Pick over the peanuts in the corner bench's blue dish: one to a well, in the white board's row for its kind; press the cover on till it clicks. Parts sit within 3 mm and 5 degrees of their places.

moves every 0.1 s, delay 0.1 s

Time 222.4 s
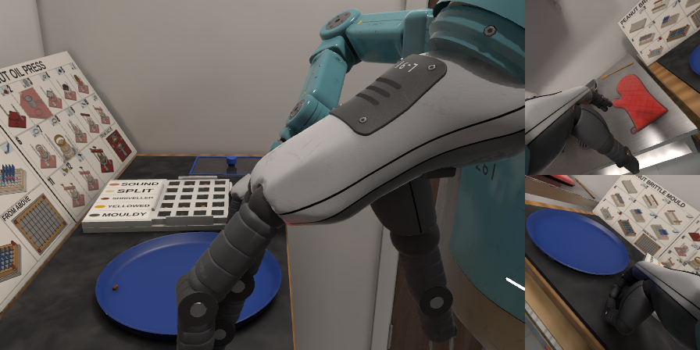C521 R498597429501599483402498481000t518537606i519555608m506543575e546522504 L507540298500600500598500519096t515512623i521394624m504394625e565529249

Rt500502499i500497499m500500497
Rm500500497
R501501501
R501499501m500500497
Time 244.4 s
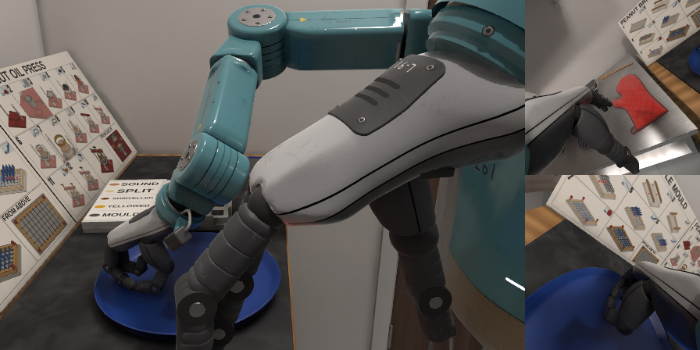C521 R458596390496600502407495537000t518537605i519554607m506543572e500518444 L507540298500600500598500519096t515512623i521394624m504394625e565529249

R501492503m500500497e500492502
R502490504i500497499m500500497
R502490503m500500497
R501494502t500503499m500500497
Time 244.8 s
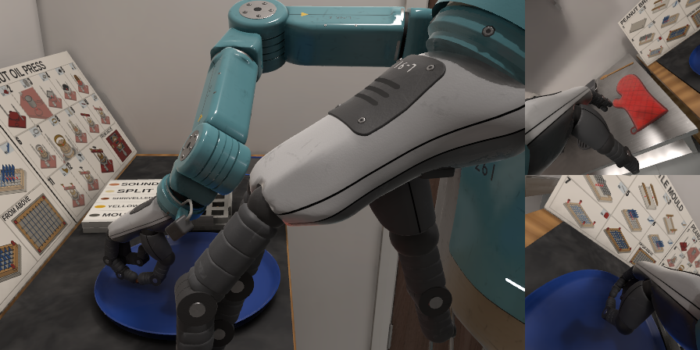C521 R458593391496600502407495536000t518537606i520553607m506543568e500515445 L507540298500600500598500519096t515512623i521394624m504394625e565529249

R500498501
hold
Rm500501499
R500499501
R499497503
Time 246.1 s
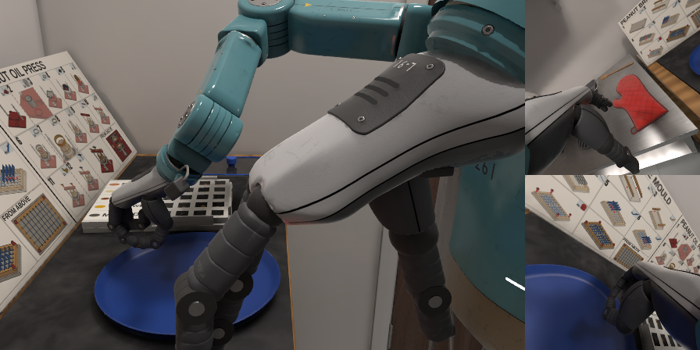C521 R455588408496600502407495536000t518537606i519553608m506544564e504511461 L507540298500600500598500519096t515512623i521394624m504394625e566528249

R490500545e516500533
R490500545e517499531
R490500545500501501500e518500529
R490499545e519502528
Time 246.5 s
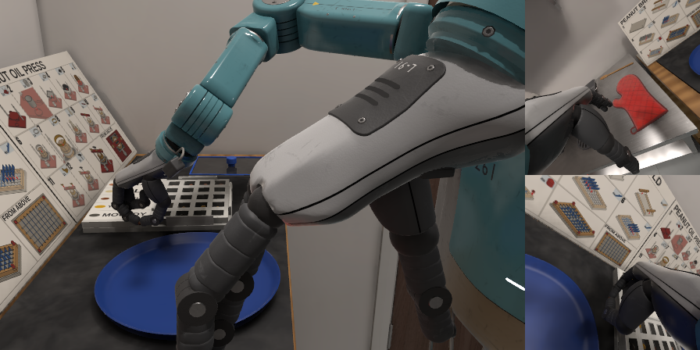C521 R451589427496600502407495536000t518537606i519553608m506544564e511511475 L507540298500600500598500519096t515512623i521394624m504394625e565529249

R490500546500500500500e520505527
R490500546e521509526
R493500544e521505523
R505500536e521502521
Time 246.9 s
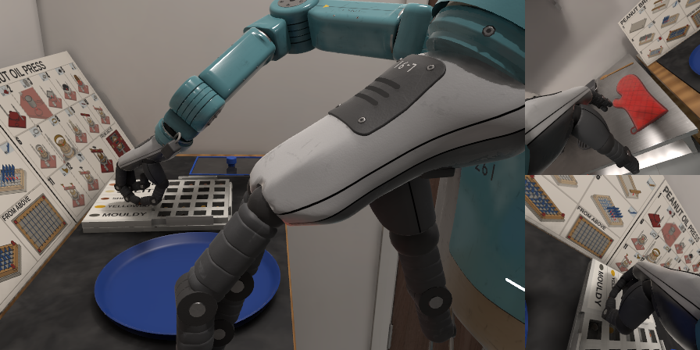C521 R447588447495600502407495537000t518537606i519553608m506544564e520513486 L507540298500600500598500519096t515512623i521394624m504394625e565529249

R516500526
R521500514
R521500505
R516501500
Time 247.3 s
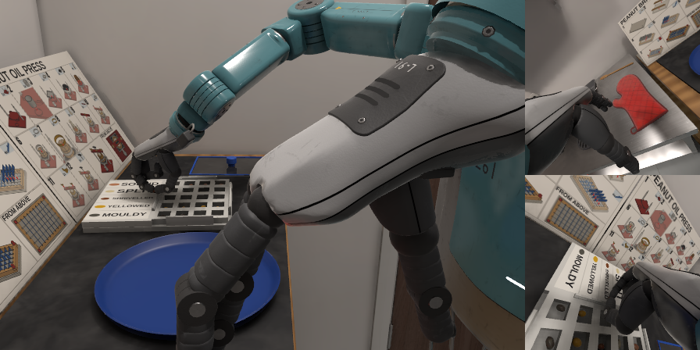C521 R452589458495600502407495537000t518537606i519553608m506544564e529514494 L507540298500600500598500519096t515512623i521394624m504394625e566528249

R511502500
hold
R502501500
hold
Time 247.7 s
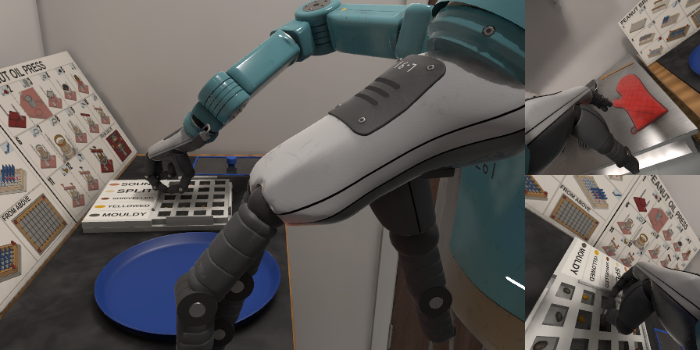C521 R457589459495600502407495537000t518537606i519553607m506544564e532515496 L507540298500600500598500519096t515512623i521394624m504394625e566528249

hold
R500503500
R500505500i500498499
Rt500501500i500499500
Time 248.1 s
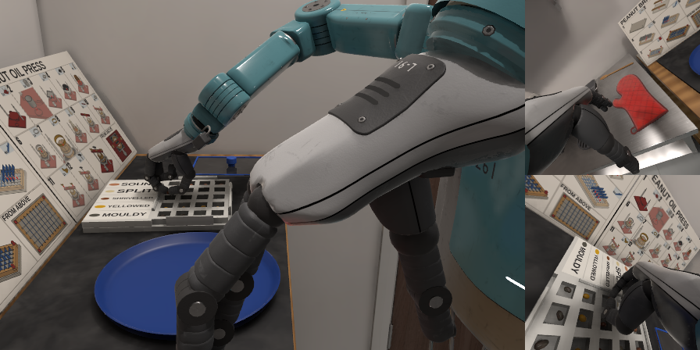C521 R457590459495600502407495537000t518537606i519553607m506544564e532515496 L507540298500600500598500519096t515512623i521394624m504394625e566528249

Rt500499500i500501500
Rt500498500
Rt500498500i500502500
Rt500497500i500504500
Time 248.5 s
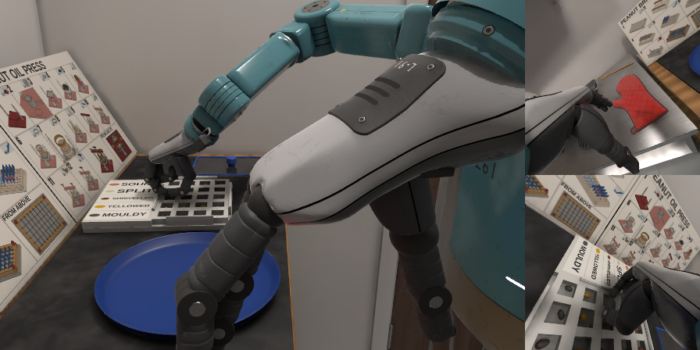C521 R457590459495600502407495537000t518536606i519554608m506544564e531516496 L507540298500600500598500519096t515512623i521394624m504394625e566528249

Rt500497500i499506500m500501503
Rt500498500i499505500m500499507
Rm500499508
Rm500499506
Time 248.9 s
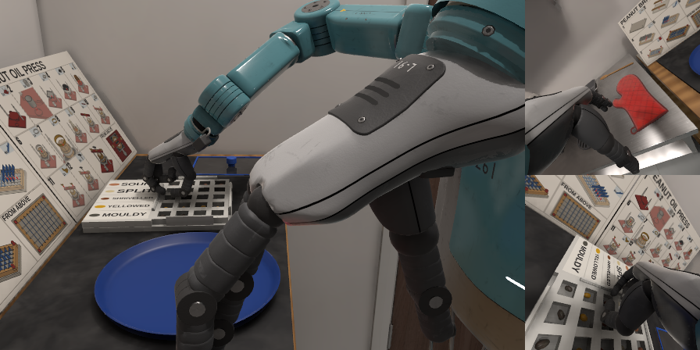C521 R457590458495600502407495537004t518533606i518560608m506544569e531516496 L507540298500600500598500519096t515512623i521394624m504394625e566528249

Rm500500502
R500496500m500500502
R501492502500501500500t500497500i500503500
R504486509500504500500t500492501i499508500
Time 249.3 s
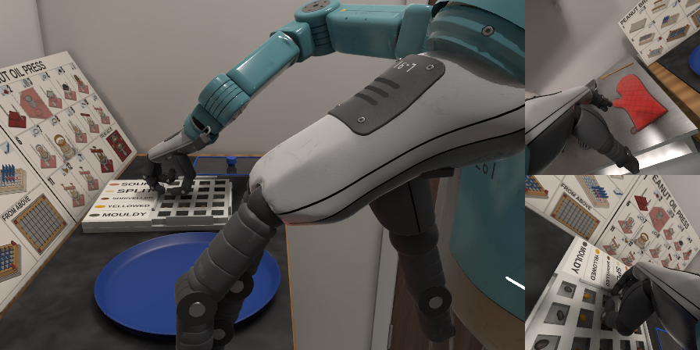C521 R457589459495600502407495537004t518533606i518561608m506543573e531515496 L507540298500600500598500519096t515512623i521394624m504394625e566528249

R509483519500508500500t499489501i498511500
R516486536500515500500t499491501i499509500
R523491551500522500500t499495500
R526495558500525500500t500498499
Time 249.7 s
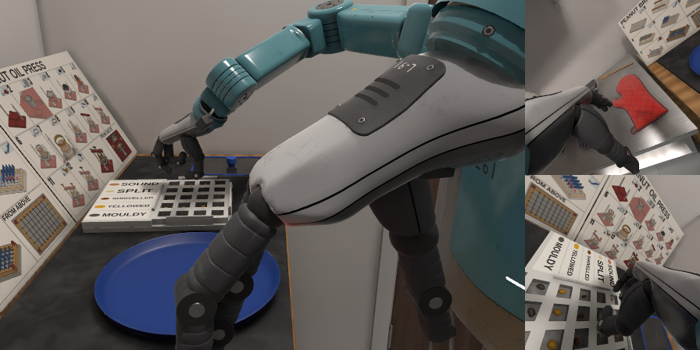C521 R463583470495600503415495552020t517522607i517571608m506543574e538515501 L507540298500600500598500519096t515512623i521394624m504394625e566528249

R526498559500525500500
R526500559500525500500
R526502559500525499500
R526504558501525499500e526508506
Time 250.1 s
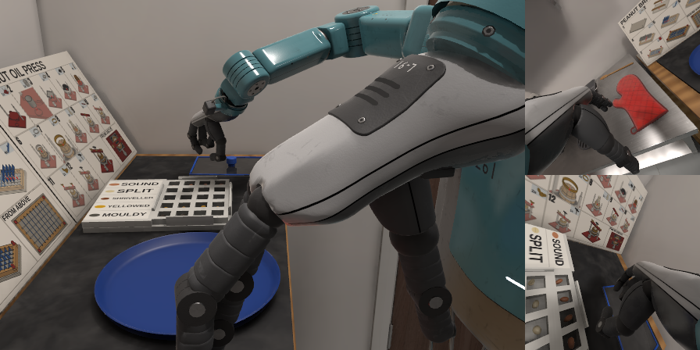C521 R474582495496600504439495579022t517521606i517572608m506543574e553518507 L507540298500600500598500519096t515512623i521394624m504394625e566528249

R525506556501524500500e523509504
R519510543501518500500
R513513527500512500500
R506510513
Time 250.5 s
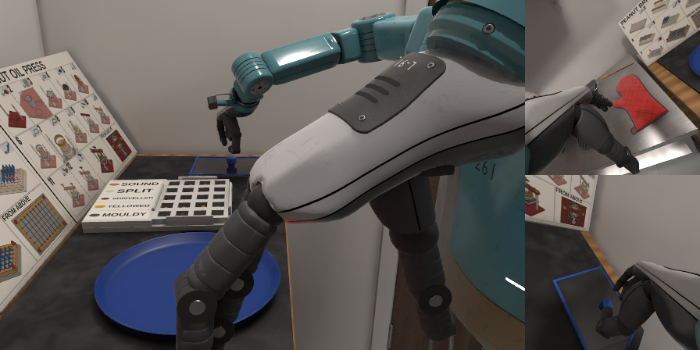C521 R484586515498600505465495594022t517521606i517572608m506543574e562522509 L507540298500600500598500519096t515512623i521394624m504394625e565528249

R501504504501502500500
hold
hold
hold
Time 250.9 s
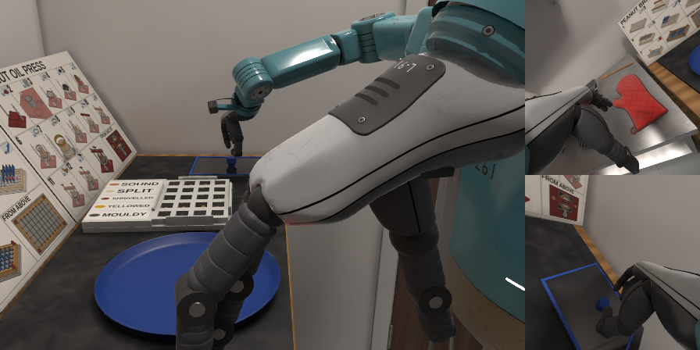C521 R485588517498600505469494595022t517521606i517572608m506543574e562522509 L507540298500600500598500519096t515512623i521394624m504394625e565529249

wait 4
R500504500
R500508500
R500513500
R500515500
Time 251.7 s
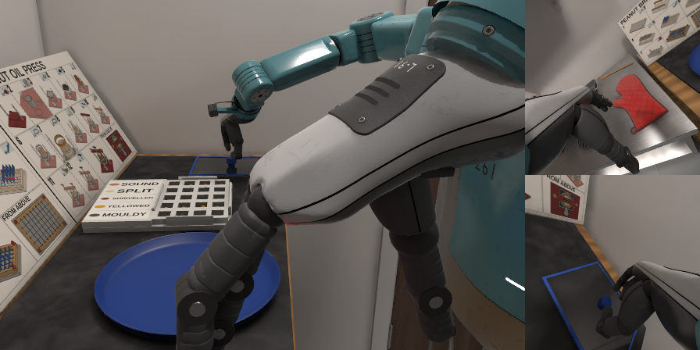C521 R485590517498600505469494595022t517521606i517572608m506543574e562521509 L507540298500600500598500519096t515512623i521394624m504394625e565529249

R500514500
R500510500
R500505500
hold
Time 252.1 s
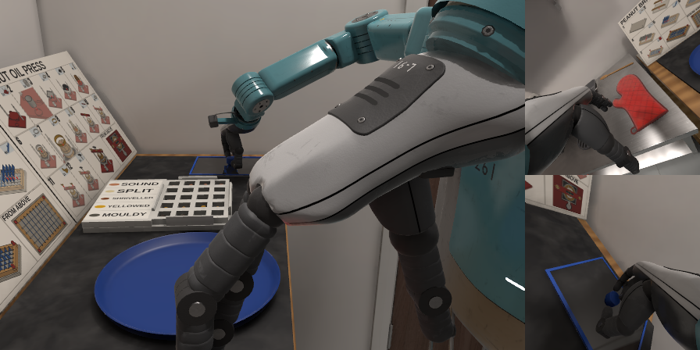C521 R485595517498600505469494595022t517521606i517572608m506543574e560521508 L507540298500600500598500519096t515512623i521394624m504394625e565529249

hold
Rt500503500i500497500
Rt500505500i500495500
Ri500495500
Ri501495500
Rt500502500i501495500
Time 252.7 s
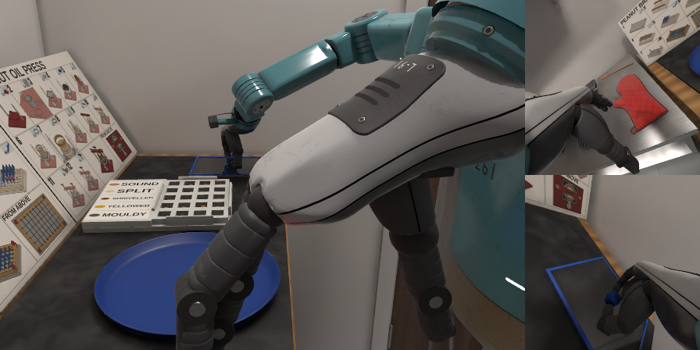C521 R485595517498600505469494595016t517525606i517568608m506543574e559521508 L507540298500600500598500519096t515512623i521394624m504394625e565529249

Ri500495500
Rt500502500i500495500
Rt500498500i500497500
Rt500502499i500497498m500500499
Rt501505498i501495497m500500497
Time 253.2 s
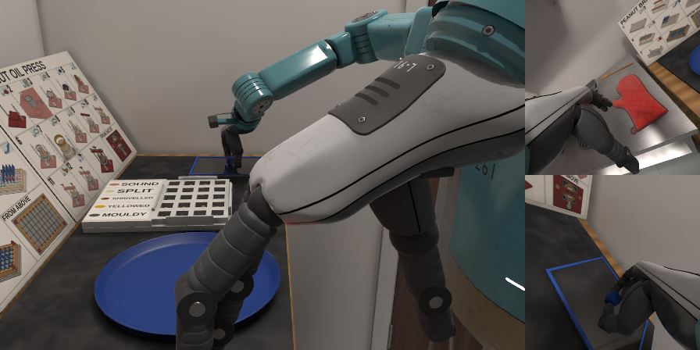C521 R485595517498600505469494595012t517526606i518563608m506543574e559521508 L507540298500600500598500519096t515512623i521394624m504394625e565529249

Rt501509497i502493496
R500496500m500500497
R500491500t500508497i501491496m500500497
R500482500m500500497
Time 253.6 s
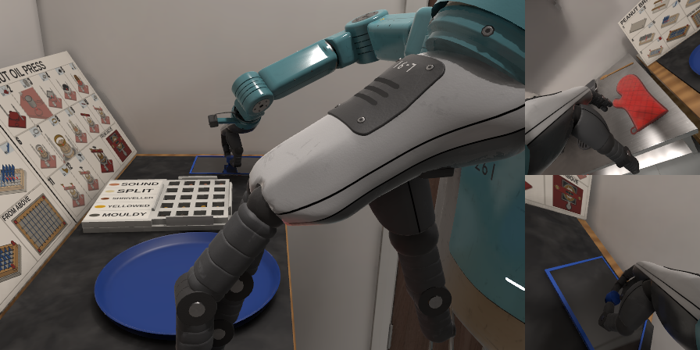C521 R485594517498600505469494595009t518529606i519562608m506543571e560521508 L507540298500600500598500519096t515512623i521394624m504394625e565529249

R500477500m500500497
R500483499m500500497
hold
Rm500500497
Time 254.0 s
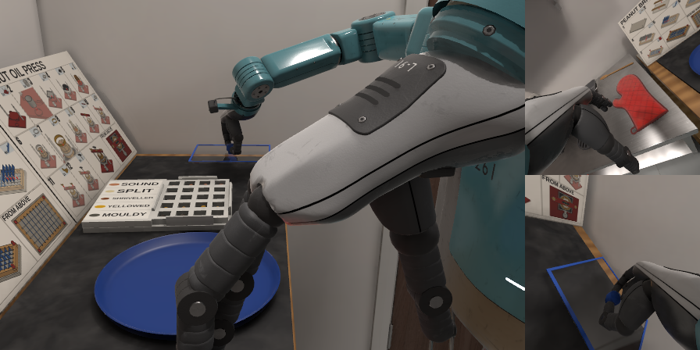C521 R485587517498600505469494595008t517530606i518563608m506543567e562521509 L507540298500600500598500519096t515512623i521394624m504394625e565529249

hold
hold
Rm500501498
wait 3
R498493494500495500500
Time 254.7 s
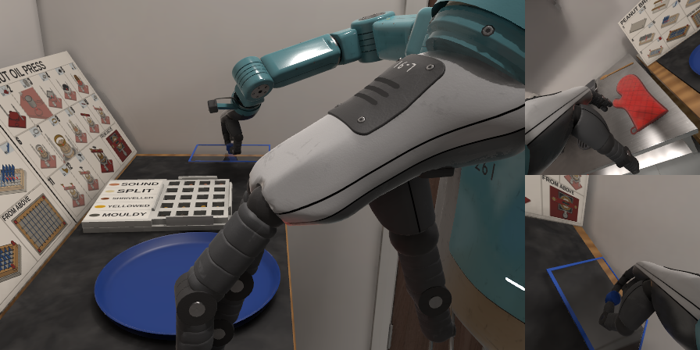C521 R485587517498600505469494595009t517530606i518563608m506544563e562521509 L507540298500600500598500519096t515512623i521394624m504394625e565529249

R496487487500488499500
R494488475500479499500
R492492465499472500500
R490495460499468500500
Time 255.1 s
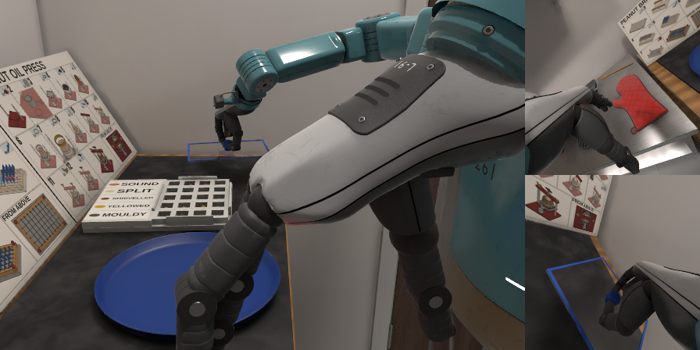C521 R483583509498600505448495585009t517530606i518563608m506544563e564521509 L507540298500600500598500519096t515512623i521394624m504394625e565529249

R489496459500467500500
R490498459500467500500
R490498459499467500500
R490499459499466500500
